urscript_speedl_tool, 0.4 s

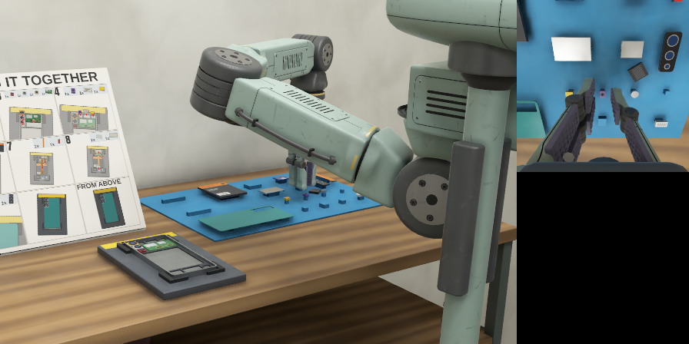R 104 429 1572, 0 100 0, 80 0 60, 20. Base. Camera 477, 1 26 97, 100 -3 0

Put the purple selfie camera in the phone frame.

speedl(in_tool([-0.005, -0.001, 0.038, 0.00, 0.00, 0.00]), a=5)
rq_move(212)
set_base([0.000, 0.000, 0.000])
